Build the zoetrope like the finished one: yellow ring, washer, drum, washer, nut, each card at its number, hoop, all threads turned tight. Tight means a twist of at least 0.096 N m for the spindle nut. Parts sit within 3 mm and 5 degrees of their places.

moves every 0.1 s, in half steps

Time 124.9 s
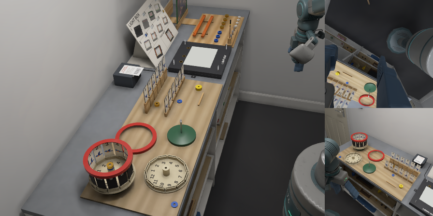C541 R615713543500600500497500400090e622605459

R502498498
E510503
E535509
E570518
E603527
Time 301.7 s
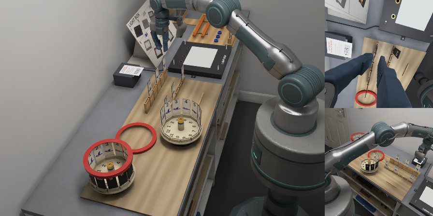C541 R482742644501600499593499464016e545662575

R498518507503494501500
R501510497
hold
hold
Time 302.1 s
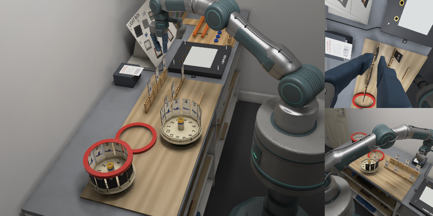C541 R482745645500600500594500466016e545664576

hold
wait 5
R502512495
R502532495501498502500
R502554495
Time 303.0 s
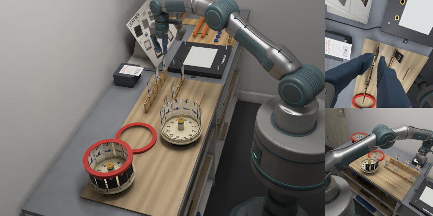C541 R481748644500600500594500467016e544664576

R501562497
R499552498500498500500
R497534499
R499512498
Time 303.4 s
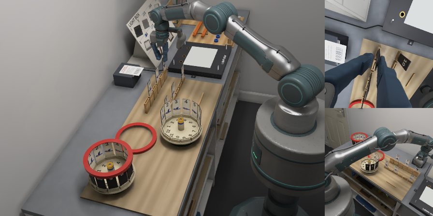C541 R481759645500600500595500468016e543669577

hold
hold
R503496497502500499484
hold
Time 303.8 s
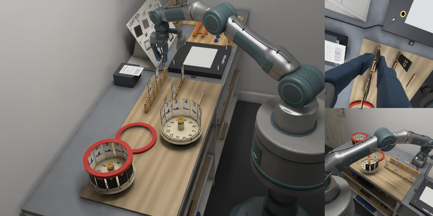C541 R481760645500600500595500468016e543669577

hold
hold
hold
hold
R503482497
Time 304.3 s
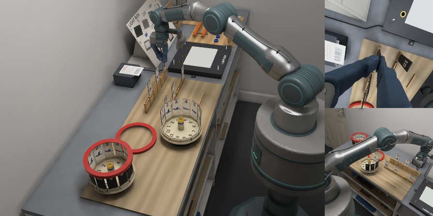C541 R481760645500600501595500468002e543669577

R503464497
R503444497
R503434497
R505428490498506501500
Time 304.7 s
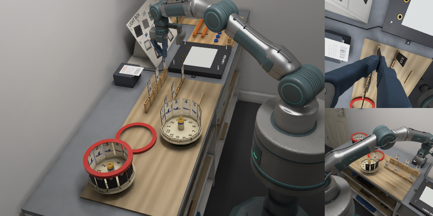C541 R481751644500600501595500468002e544665576

R507430478498516501500
R517446447498538501500
R527462414498562501500
R534474386498582501500
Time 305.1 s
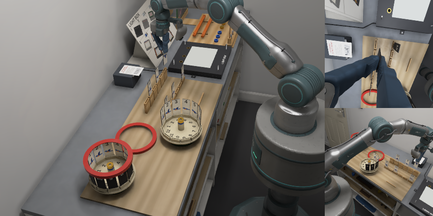C541 R483741636499600500584500446002e548651569

R538478375497592499500
R540480371496598501500
R540482371496598502500
R540480371496598503500
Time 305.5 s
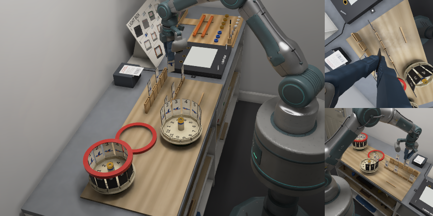C541 R491737611498600500533501406002e555630553

R539482370495598502500
R538480370495598503500
R539480370496598502500
R538480371498598502500
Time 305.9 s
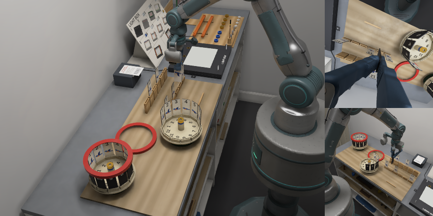C541 R499734585495600501466499406002e565617538

R538482371499598503500
R539482371499598503500
R539480372498598504500
R539480372499598504500
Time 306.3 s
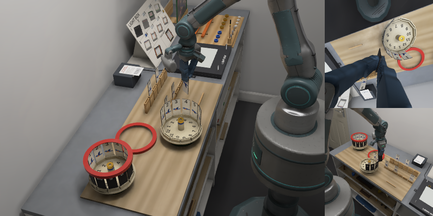C541 R506731560495600504414498449002e576608522

R537482375501596503500
R535484387500588500500
R531488400500576500500
R524502421498560500500
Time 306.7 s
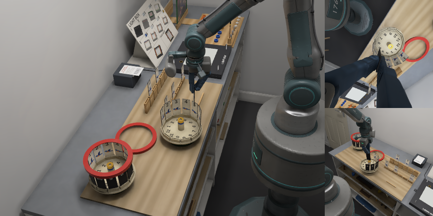C541 R514728537497600508400496507002e586604512

R518522439498546500500
R511558459498532500500
R508586475500520500500
R505590488
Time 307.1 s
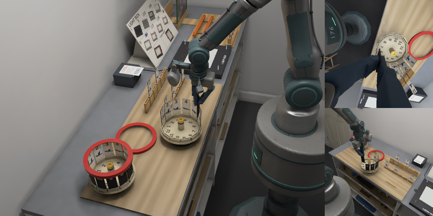C541 R516738528499600509405497532002e580606511

R503574495
R504550499
R504530499
R502512499
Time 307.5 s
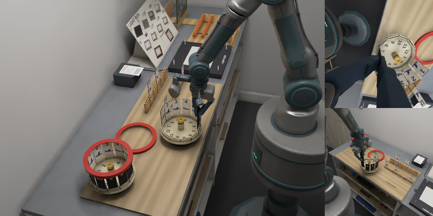C541 R516750527499600509406496533002e571609512

R502504499
hold
R502498499500502500500
hold
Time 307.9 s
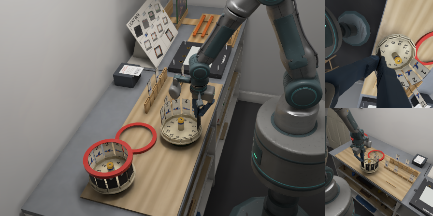C541 R516751527499600509406496533002e570609512

R502498499
hold
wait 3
R501498502
hold
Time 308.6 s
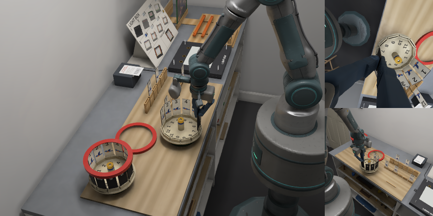C541 R516751527499600509406496533002e570609512

hold
hold
R507502502501500504500
R510508503502500506500
R510510503
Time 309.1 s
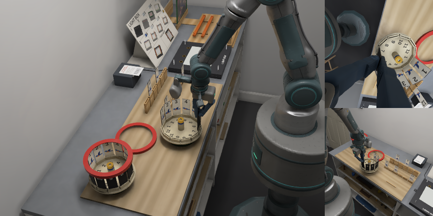C541 R517752528497600509406494533002e570609513

R504510501
R504506499
R508504497
R505500496
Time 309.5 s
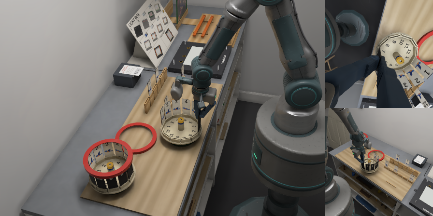C541 R517754528497599510406494533002e569610513

R501500496500502500500
R497504497499502498500
R498508501497502497500
hold
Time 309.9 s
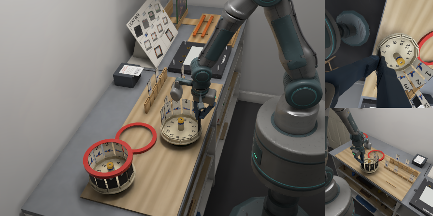C541 R517755528498600509406495534002e567611513

hold
hold
hold
hold
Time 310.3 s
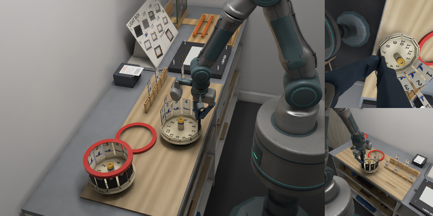C541 R517755528498600508406496535002e567611513

R502504506491498499500
R502510510485498499500
R502512512484498502500
R503510508490498501510
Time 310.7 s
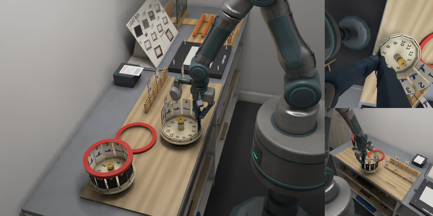C541 R517757529499600500406499534002e565612517

R503504503
hold
hold
hold
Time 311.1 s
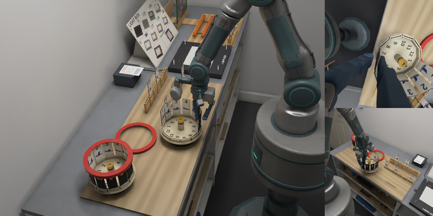C541 R517758530498600498406499533016e565612518

hold
hold
hold
R500484500
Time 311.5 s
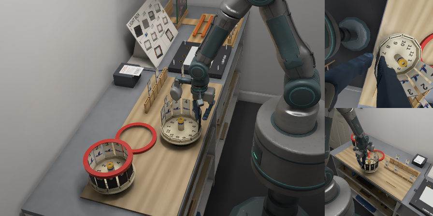C541 R517758530498600499406499533016e565612518

R498468501
R500452500
R501448502
R491456512
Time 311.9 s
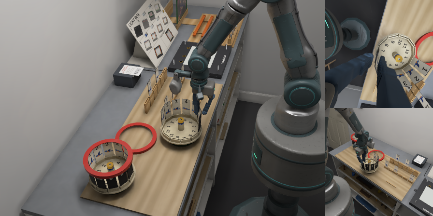C541 R517749530498600499406499533016e571609516

R478472527
R456492556499500498500
R433502582
R418508605502500499500
